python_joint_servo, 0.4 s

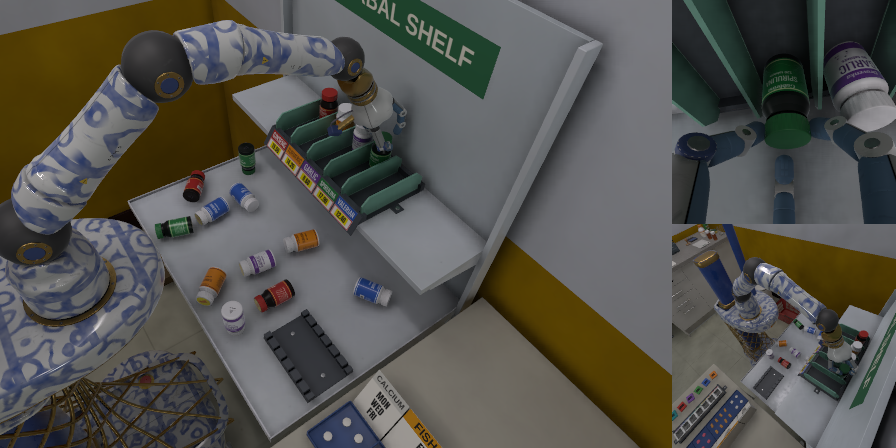R joints 9 42 6 67 -7 40 -50, 754 -71 1068, 51 -6 -86, 58 76 29, 37, tips 0 -26 147, 28 16 148, -18 11 147. Torso joints 569. Base. Camera 142 -658 1728, 42 50 -76, 81 -59 5
arm.servo_j([0.157, 0.731, 0.105, 1.177, -0.129, 0.699, -0.867])
arm.gripper.move(0.037)
arm.move_thumb(0.000, -0.026, 0.147)
arm.move_index(0.028, 0.016, 0.148)
arm.move_middle(-0.018, 0.011, 0.147)
torso.move(0.569)
base.move(0.000, 0.000, 0.000)

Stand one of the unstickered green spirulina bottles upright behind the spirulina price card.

arm.servo_j([0.157, 0.732, 0.106, 1.175, -0.129, 0.699, -0.868])
arm.gripper.move(0.041)
arm.move_thumb(0.000, -0.029, 0.146)
arm.move_index(0.031, 0.018, 0.148)
